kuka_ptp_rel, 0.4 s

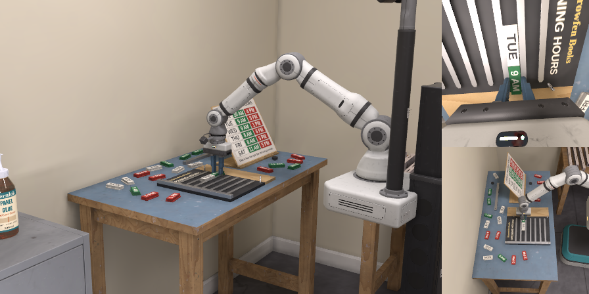R joints -17 51 81 0 48 99, 670 184 33, 0 -1 -100, 99 15 0, 23. Torso joints 523. Base. Camera -816 1811 669, 65 -72 -24, -74 -67 0

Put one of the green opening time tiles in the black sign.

PTP_REL {A1 -2.03, A2 0.57, A3 -1.20, A4 0.13, A5 0.67, A6 1.97}
GRIP(0.0)
